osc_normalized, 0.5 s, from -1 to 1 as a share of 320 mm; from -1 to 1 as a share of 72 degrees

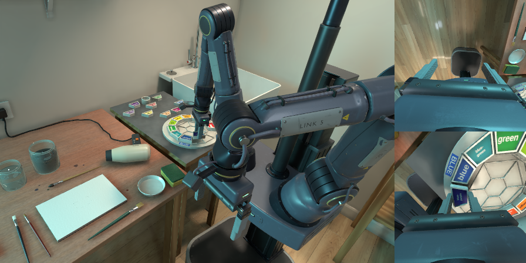R 62 -382 58, 0 0 -100, -35 -94 0, 38. L 427 127 279, 0 0 -100, 0 -100 0, 110. Base. Camera 715 363 720, -55 -63 -55, -79 60 10

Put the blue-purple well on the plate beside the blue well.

[-0.006, 0.006, -0.054, 0.007, 0.000, 0.000, 0.41, 0.000, 0.000, 0.000, 0.000, 0.000, 0.000, -1.00, 0.000, 0.000, 0.000]
